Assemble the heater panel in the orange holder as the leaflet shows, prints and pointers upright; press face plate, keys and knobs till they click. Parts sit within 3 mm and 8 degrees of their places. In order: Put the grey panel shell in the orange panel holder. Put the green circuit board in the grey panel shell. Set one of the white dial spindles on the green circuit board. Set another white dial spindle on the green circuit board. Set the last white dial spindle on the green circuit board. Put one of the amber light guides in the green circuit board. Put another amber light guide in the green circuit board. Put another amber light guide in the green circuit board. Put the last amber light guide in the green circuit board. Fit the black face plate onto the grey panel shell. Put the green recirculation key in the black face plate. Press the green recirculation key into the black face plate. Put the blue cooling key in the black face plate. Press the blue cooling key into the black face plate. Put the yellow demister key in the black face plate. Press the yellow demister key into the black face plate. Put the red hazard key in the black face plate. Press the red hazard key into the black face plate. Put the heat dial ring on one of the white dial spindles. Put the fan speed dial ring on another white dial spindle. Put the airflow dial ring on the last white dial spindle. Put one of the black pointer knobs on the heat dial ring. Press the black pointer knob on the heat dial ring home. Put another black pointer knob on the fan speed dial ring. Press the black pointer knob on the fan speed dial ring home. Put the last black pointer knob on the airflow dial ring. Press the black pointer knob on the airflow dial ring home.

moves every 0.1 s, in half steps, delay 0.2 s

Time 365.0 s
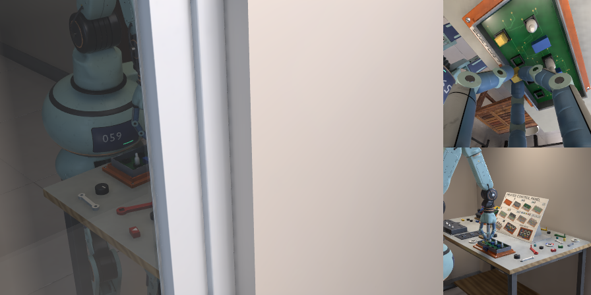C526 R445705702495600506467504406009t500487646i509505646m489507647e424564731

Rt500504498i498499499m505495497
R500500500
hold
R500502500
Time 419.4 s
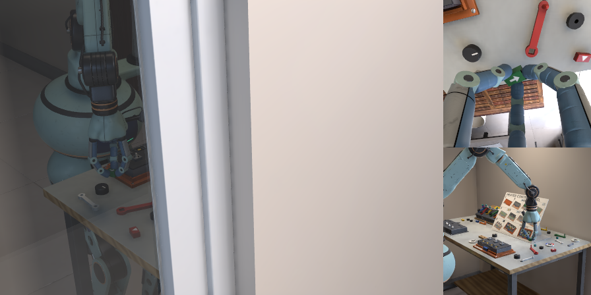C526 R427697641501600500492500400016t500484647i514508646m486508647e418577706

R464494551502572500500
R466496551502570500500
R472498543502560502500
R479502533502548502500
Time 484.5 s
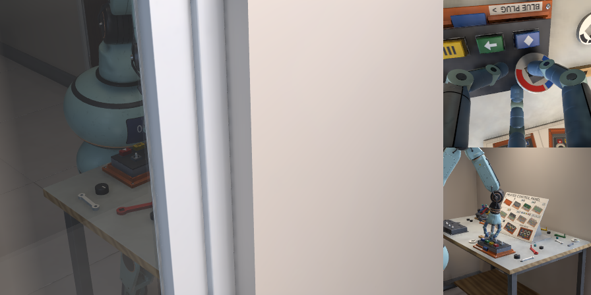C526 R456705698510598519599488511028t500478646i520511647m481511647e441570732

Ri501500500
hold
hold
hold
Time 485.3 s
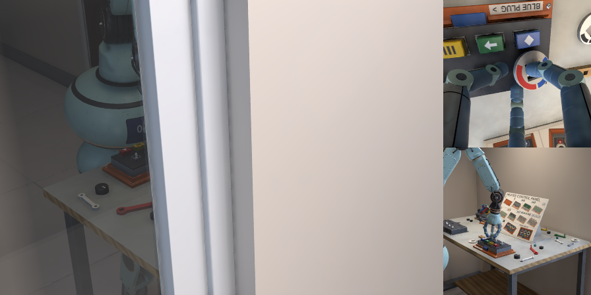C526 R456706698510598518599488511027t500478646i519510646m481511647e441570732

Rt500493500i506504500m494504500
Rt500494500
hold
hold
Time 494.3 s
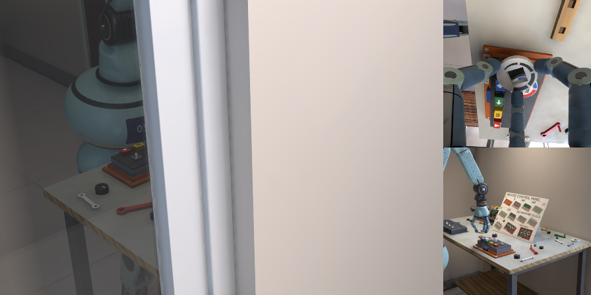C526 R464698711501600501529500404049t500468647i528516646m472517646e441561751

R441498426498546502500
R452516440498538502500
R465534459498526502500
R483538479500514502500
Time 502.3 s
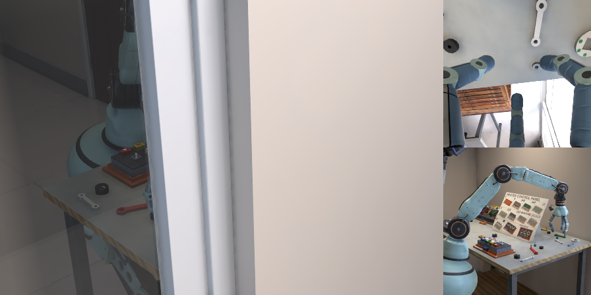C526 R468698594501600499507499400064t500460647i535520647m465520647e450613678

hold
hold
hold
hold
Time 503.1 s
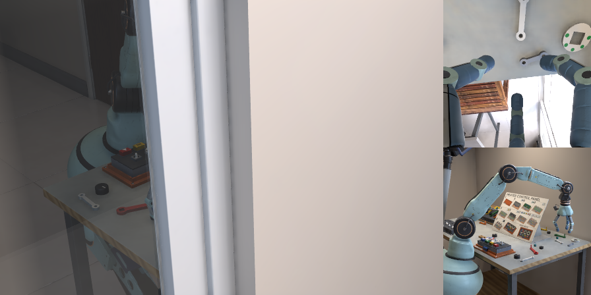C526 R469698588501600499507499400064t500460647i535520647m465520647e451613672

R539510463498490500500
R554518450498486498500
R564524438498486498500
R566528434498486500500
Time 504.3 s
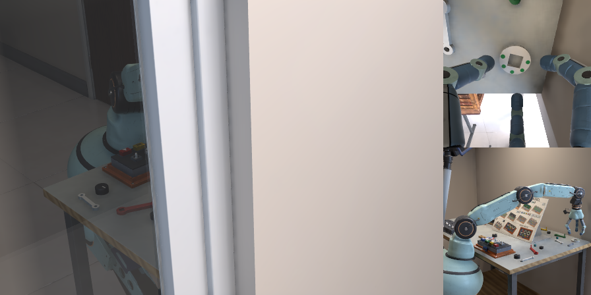C526 R491708567503600498522498403064t500460647i535520647m465520647e461644651

R500514500
R498530498
R498544498
R498548498
R498542500
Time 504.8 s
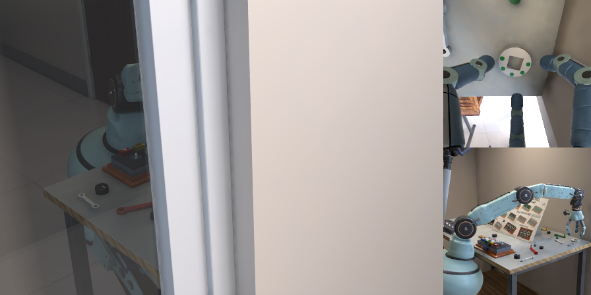C526 R491711567503600498522498403064t500460647i535520647m465520647e461644651

R500528500
R500512500
hold
R500504500t500505500i496498500m505497500
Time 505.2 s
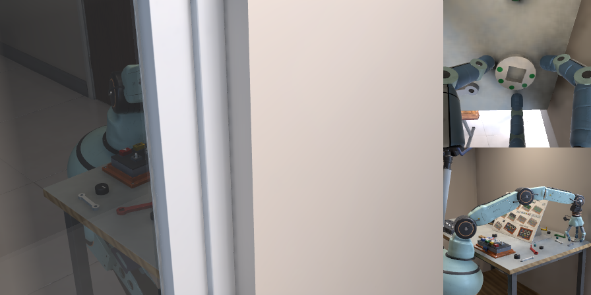C526 R490720567503600498522498403064t500460647i535520647m465520647e461646650

hold
R500504500498500500500t500505500i496498500
R500504498t500505500i496497500m505497500
Rt500505500i496497500m505497500
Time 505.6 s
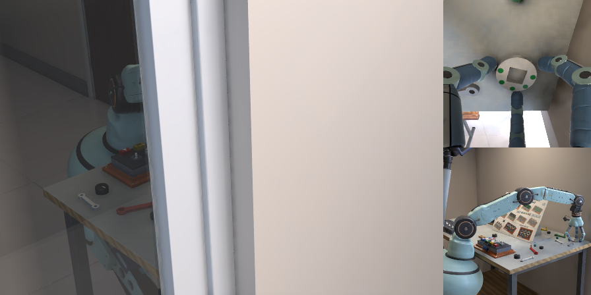C526 R490720567503600498522498403057t500463647i532519647m469518647e461646650

Rt500505500i496497500m505497500
Rt500501500i499500500m501500500
Rt500504499i495498499m505497498
Rt500506498i492496497m508496497
hold
Ri493496498m507496498
hold
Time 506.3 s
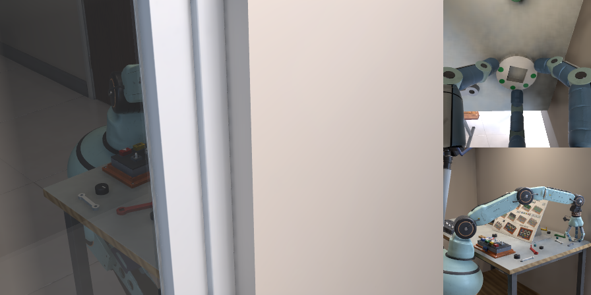C526 R490720567503600498522497403048t500466646i528516646m473515646e461645650

hold
R500486498
R498466500500498500500
R480440511500490500500t500505499m506496498
R459426523500480500500t500504500i496498499m504498499
R433434538500470502500t500501502i499500502m500500502
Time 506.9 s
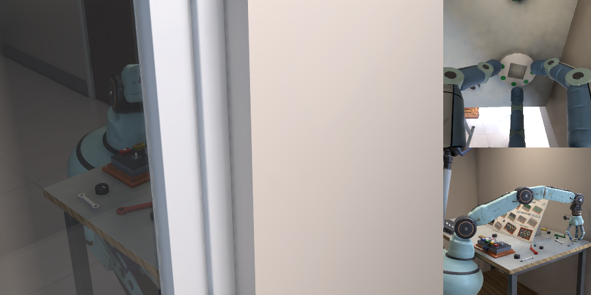C526 R490717567503600498523497403038t500471645i523513645m479512645e461644651

R435462534500472502500t500502501i499500502m500500502
R467486517t500503501i499499502m501499502
R494498504502496500500t500505500i497498500m503498500
Rt500505500i496497500m504498500
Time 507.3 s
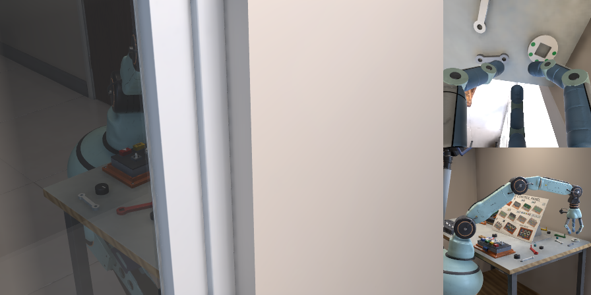C526 R478704573503600497540497409033t500473646i521512646m480511646e455629658

Rt500505500i496497500m504498500
Rt500505500i496498500m504498500
Rt500505500i495498500m504497500
Rt500505500i495498500m504497500
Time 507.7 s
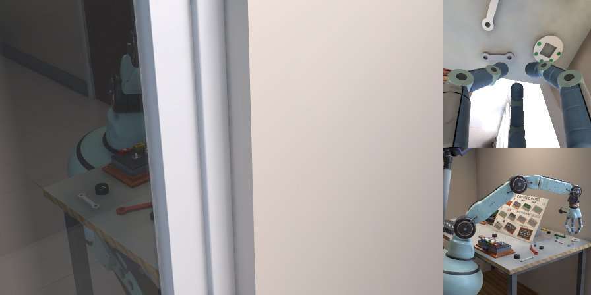C526 R477703574503600498542497409024t500479646i517510647m484509647e455628659

Rt500505500i496497500m504497500
Rt500505500i495497500m505498500
Rt500505500i495497500m505498500
Rt500505500i495497500m505498500
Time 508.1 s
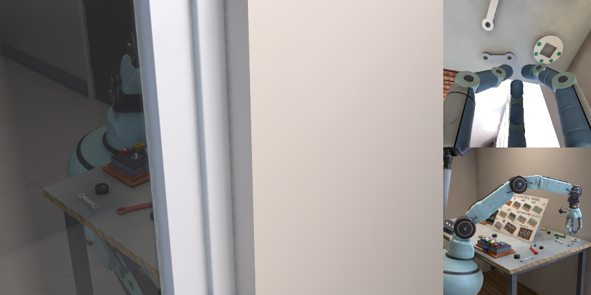C526 R478703574503600498542497409012t500486647i512507647m488506647e455628659

Rt500503500i497498500m503498500
R500490500t500486500i512507500m487507500
R500474500t500475500i523514499m476514499
R508478496500506500500t500473500i524514500m475514500
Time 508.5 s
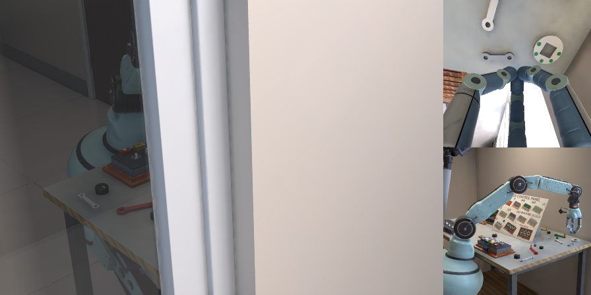C526 R478703574503600498542497409001t500491647i508504647m493504647e455628659

R518500489502514502500i517510500
R531522481504518504500
R541534477502520502500
R543540477500520502500
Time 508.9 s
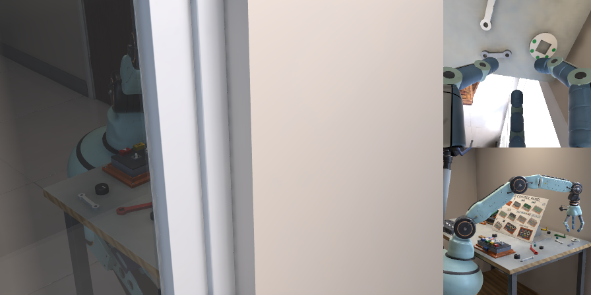C526 R479700573502600499537498407056t500463647i531518647m469518647e456630658

R541542479500520500500
R531538483500516500500
R518530491500508500500
R508518494
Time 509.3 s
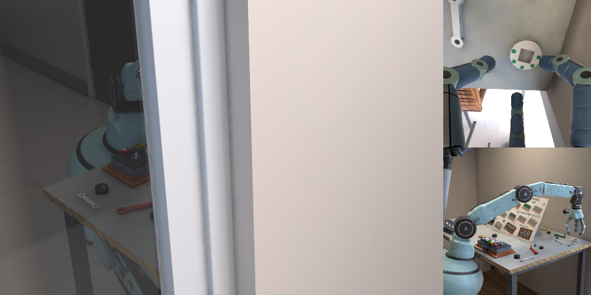C526 R488708568500600500523500403062t500461647i534520647m466519647e461644651

R502508498
hold
R500500500
hold
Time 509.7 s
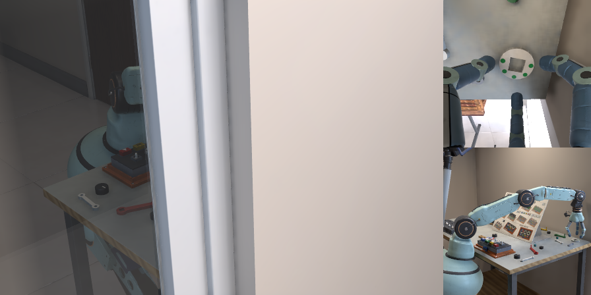C526 R491713567500600500519500402062t500461647i534520647m466519647e462649649

hold
R500516500
R500532500
R500534498
R500530500
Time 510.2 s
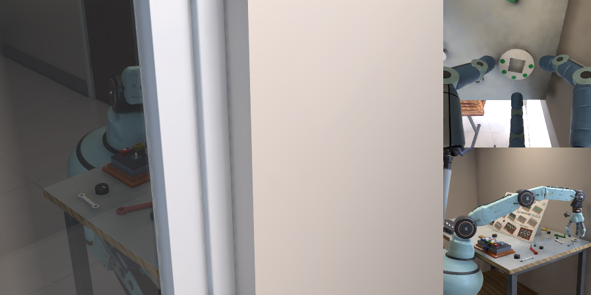C526 R491714567500600500519500402062t500461647i534520647m466519647e462649649

R500518500
hold
hold
Rt500505500i495497500m505498500
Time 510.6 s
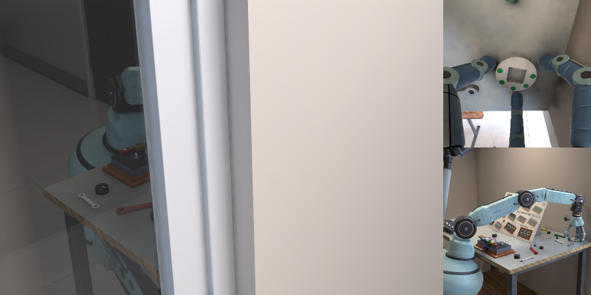C526 R491720567500600500519500402062t500461647i534520647m466519647e462649649

hold
Rt500506500m505497500
Rt500506500i495497500m505497500
Rt500506500i495497500m505497500
Rt500501499i499499499m502499499
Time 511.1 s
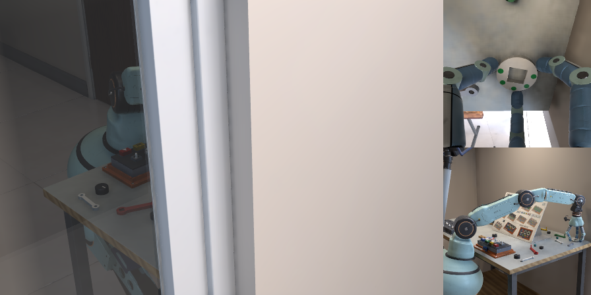C526 R491720567500600500519500402053t500466647i530517647m470517647e462649649

Rt500504498i494497498m506497498
Rt500506498i492495497m508495497
hold
Rm507496498
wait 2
R500486500
R498468502
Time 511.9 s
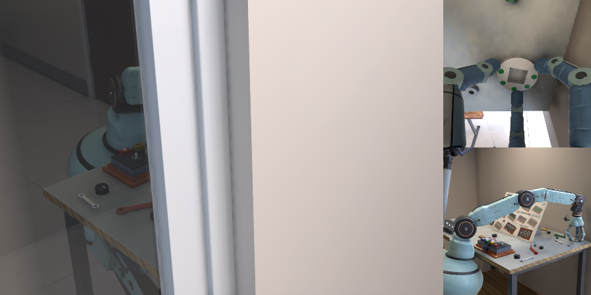C526 R491720567500600500519500402049t500468646i528516646m472516646e462649649

R484442511500494500500
R465426523500484500500
R439434538500472500500
R420452549502462500500
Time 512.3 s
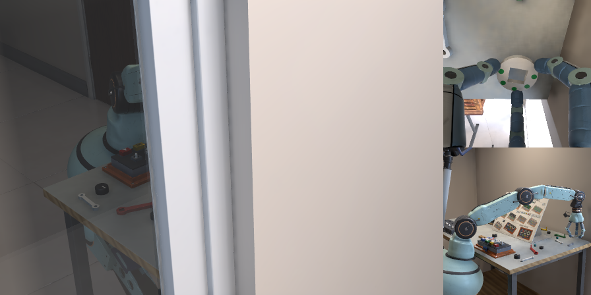C526 R488711568500600500523500403049t500468647i528516646m472516646e461645650

R410468555502458500500
R406478557500458502500
R404484559500458502500
R406488559502456502500
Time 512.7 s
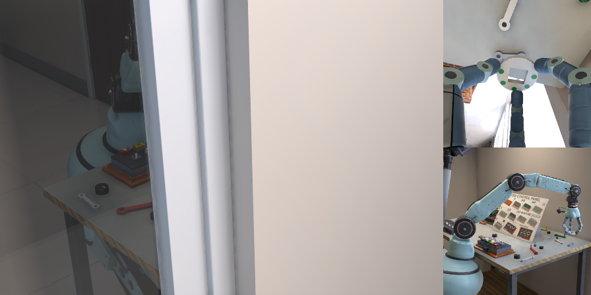C526 R471702579501600500549499413049t500468647i528516646m472516646e454625661

R408492557502456502500
R406494555502456502500
R406494555502458502500
R406494557502456500500
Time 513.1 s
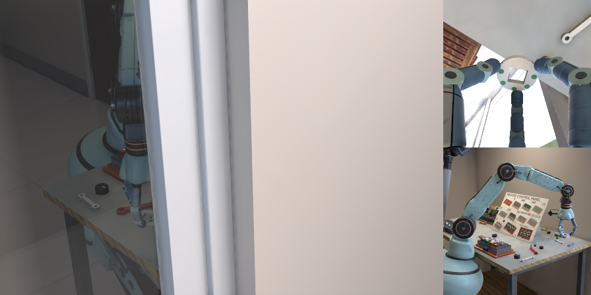C526 R450699591501600500575499434049t500468647i528516646m472516646e446611673

R406492557502456500500
R406492557502458502500
R408492557502458502500
R410492555502458502500
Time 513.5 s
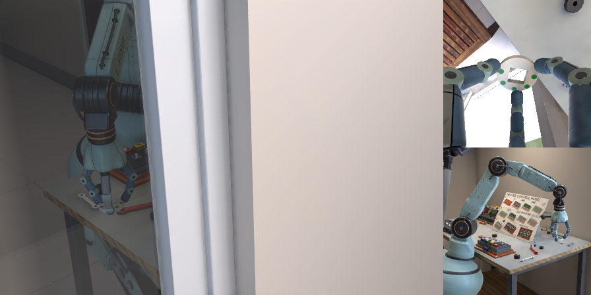C526 R429698603501600500592499462049t500468647i528516646m472516646e440604683

R422494545502462502500
R437498536500470502500
R457506525500480502500
R477510515502490502500
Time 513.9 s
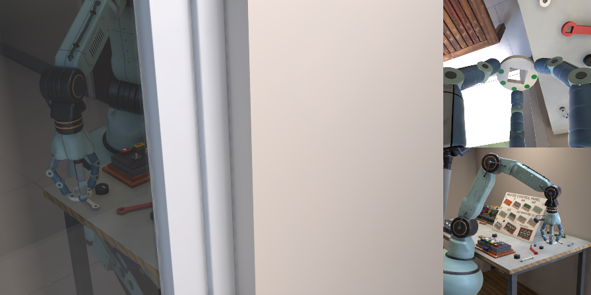C526 R411696614501600501600499490049t500468647i528516646m472516646e436600689

R490506506502496500500
hold
hold
R502500500500500502500
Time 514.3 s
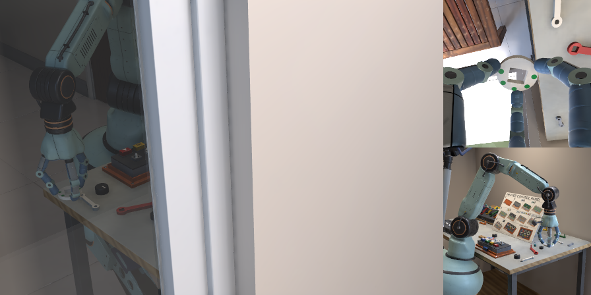C526 R406698617501600501600499498049t500468647i528516646m472516646e435599690

hold
hold
hold
B500502500
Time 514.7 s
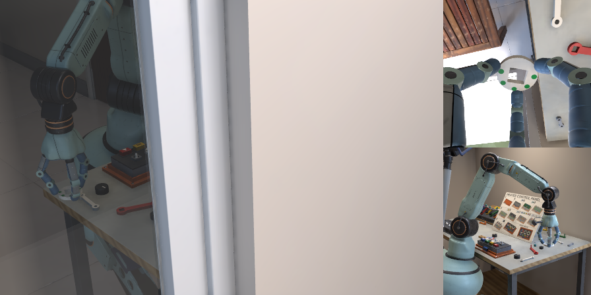C526 R406698617500600501600500498049t500468647i528516646m472516646e435599691

B500506500
B500510500
B500514500
B500518500
B501522500
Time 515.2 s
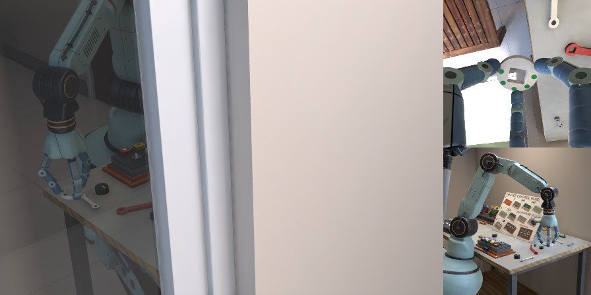C526 R408698619500600501600500497049t500468647i528516646m472516646e437599692

B501526500
B500529499
B500530499
B500532500
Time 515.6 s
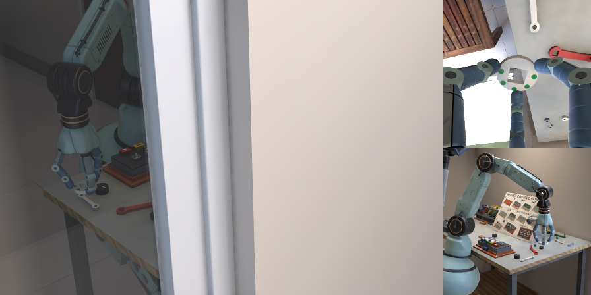C526 R415698624500600501600500497049t500468647i528516646m472516646e444599698

B501534500
B501536500
B501537500
B500538500
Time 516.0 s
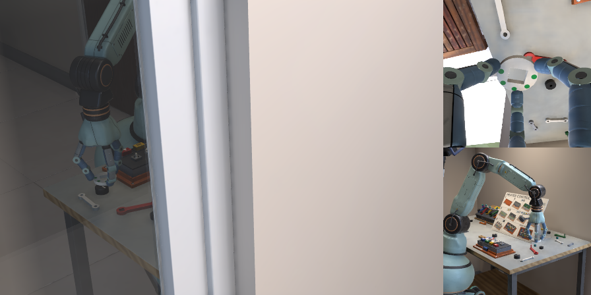C526 R425698634500600501600500497049t500468647i528516646m472516646e455599707

B500538499
B501537499
B501536500
B500535500
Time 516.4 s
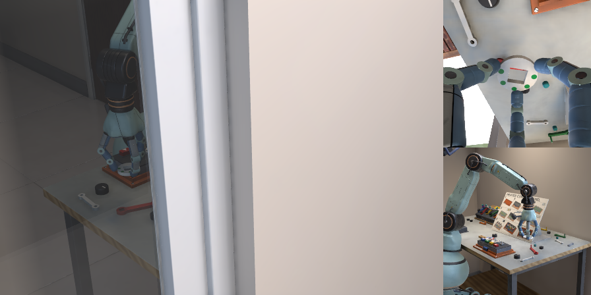C526 R438698645500600501600500497049t500468647i528516646m472516646e467599718

B500533500
B501531500
B501528500
B500525499
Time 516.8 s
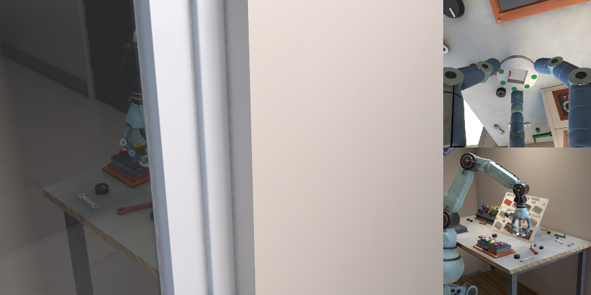C526 R449698655500600501600500497049t500468647i528516646m472516646e479599728

B500522499
B500518500
B500514500
B500510500
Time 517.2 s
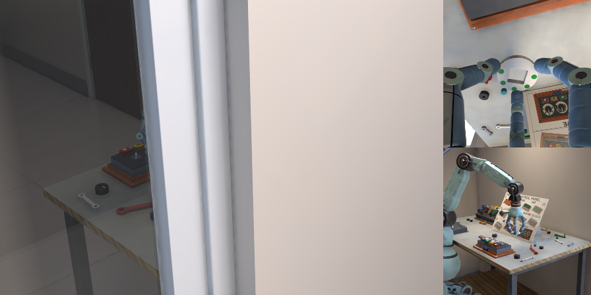C526 R458697663500600501600500497049t500468647i528516646m472516646e487599736

B500507500
hold
hold
hold
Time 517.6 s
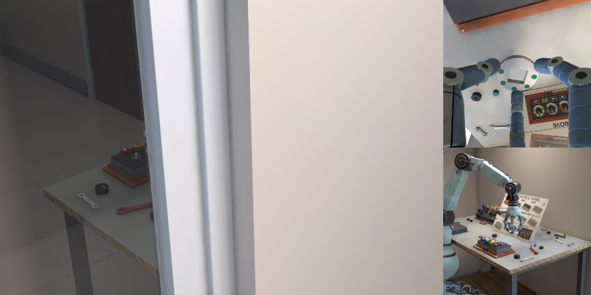C526 R462698666500600501600500497049t500468647i528516646m472516646e491599739

hold
hold
R490500506500494500500
R473500515500488500500
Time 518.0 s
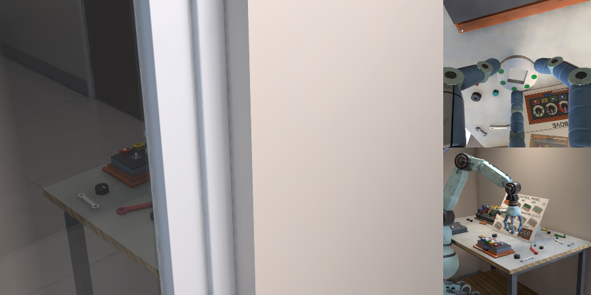C526 R461698666500600501600500497049t500468647i528516646m472516646e491599739

R451502528500476500500t500506498i494495498m506495498
R431504540500466500500
R418500545500460500500
R416496547502460500500
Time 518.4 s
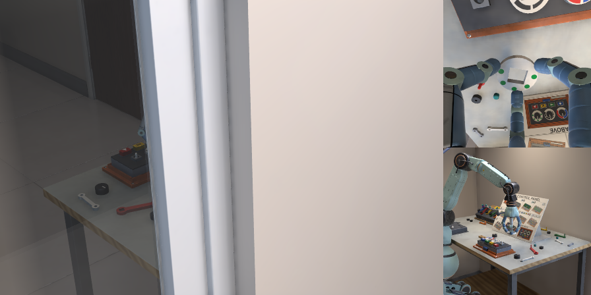C526 R456698669500600501600500507049t500468647i528516646m472516646e490598740

R435512538502468500500
R457532525500478502500
R480536513500488502500
R494528504
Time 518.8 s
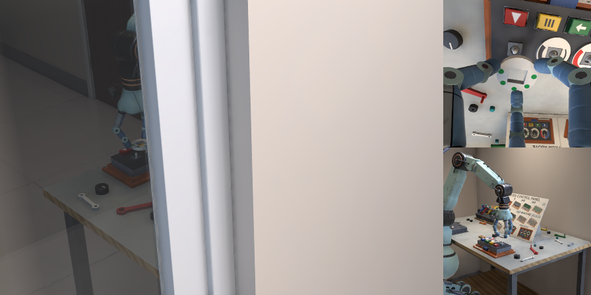C526 R439699678501600501594498534049t500468646i528516646m472516646e485598741

R500516500
hold
hold
hold
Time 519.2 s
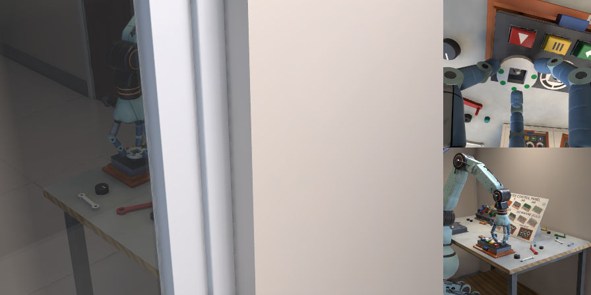C526 R436705680501600501592499539049t500468646i528516646m472516646e483599739

R498506500502500500500
R498512502
R498512502
R500510502
R500510500m507496498
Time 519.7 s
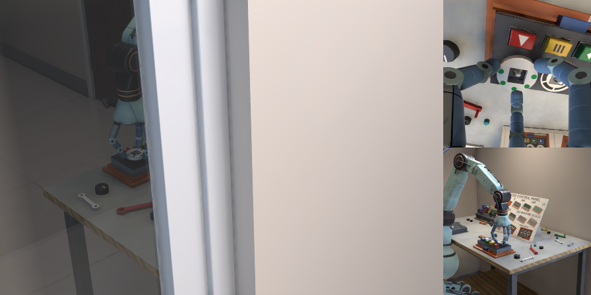C526 R436706680500600502592499539049t500468646i528516646m472516646e482599738

R500510500
hold
hold
hold
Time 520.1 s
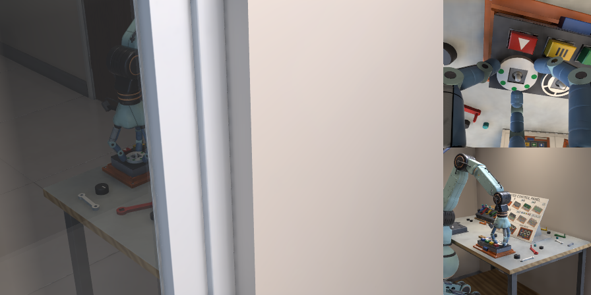C526 R436708680500600502592499539049t500468646i529516646m472516646e482600737

Rt500503499i497498499m503498499
Rt500499500i499500500m501500500
Rt500498500i502501500m498501500
Rt500496500i504502500m496502500
hold
Ri502501500
Rm499501500
